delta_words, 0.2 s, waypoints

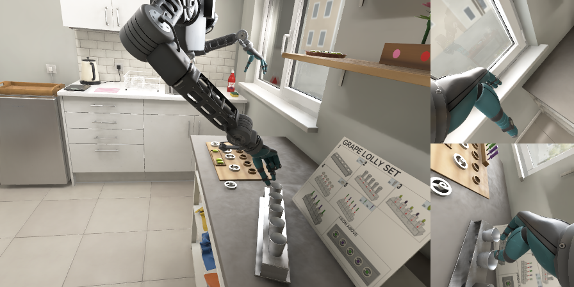R 220 421 768, 41 87 -27, 57 -1 82, 16, tips 15 25 125, 15 68 125, 7 44 74, -10 40 66. L 261 170 1674, 0 100 0, -99 0 16, 96, tips 15 12 123, 21 -106 124, 4 -106 125, -13 -107 122. Base. Camera 553, 3 37 93, 100 -8 0

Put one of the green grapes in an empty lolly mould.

R left 15 down 7 away 46 tipaway 4 ccw 6 tipleft 7t500499500i500500500m500500500r500500500 L up 1 tipaway 0
